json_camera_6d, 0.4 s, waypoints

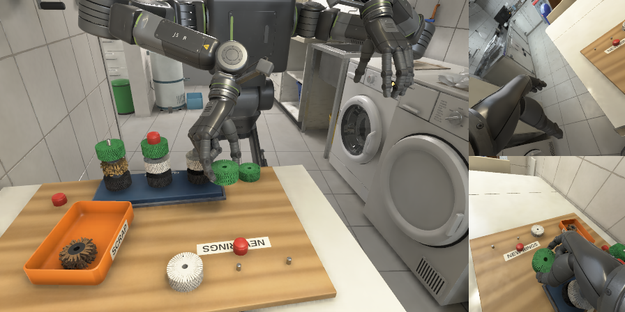R -21 26 544, 24 93 26, -69 35 -63, 33, tips 15 14 124, 15 79 125, 6 45 62, -10 42 56, -22 41 51. L 316 -164 622, -1 87 50, -20 -49 85, 96, tips 15 12 123, 21 -106 124, 4 -106 125, -13 -107 122, -28 -104 102. Base. Camera 421, 1 -87 -49
{"right": {"position": [-0.021, 0.026, 0.544], "rotation": [0.685, 0.026, -0.728, -0.688, 0.354, -0.634], "gripper": 0.033, "thumb": [0.015, 0.014, 0.124], "index": [0.015, 0.079, 0.125], "middle": [0.006, 0.045, 0.062], "ring": [-0.010, 0.042, 0.056], "little": [-0.022, 0.041, 0.051]}, "left": {"position": [0.316, -0.164, 0.622], "rotation": [-0.979, 0.094, -0.181, -0.204, -0.488, 0.849], "gripper": 0.096, "thumb": [0.015, 0.012, 0.123], "index": [0.021, -0.106, 0.124], "middle": [0.004, -0.106, 0.125], "ring": [-0.013, -0.107, 0.122], "little": [-0.028, -0.104, 0.102]}, "base": [0.000, 0.000, 0.000]}

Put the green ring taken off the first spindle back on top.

{"right": {"position": [-0.059, -0.054, 0.565], "rotation": [0.686, 0.027, -0.727, -0.687, 0.356, -0.634], "gripper": 0.018, "thumb": [0.015, 0.029, 0.122], "index": [0.016, 0.064, 0.123], "middle": [0.006, 0.045, 0.062], "ring": [-0.010, 0.044, 0.056], "little": [-0.021, 0.042, 0.051]}, "left": {"position": [0.315, -0.164, 0.622], "rotation": [-0.979, 0.095, -0.180, -0.204, -0.487, 0.850], "gripper": 0.096, "thumb": [0.015, 0.012, 0.123], "index": [0.021, -0.106, 0.124], "middle": [0.004, -0.106, 0.125], "ring": [-0.013, -0.107, 0.122], "little": [-0.028, -0.104, 0.102]}, "base": [0.000, 0.000, 0.000]}
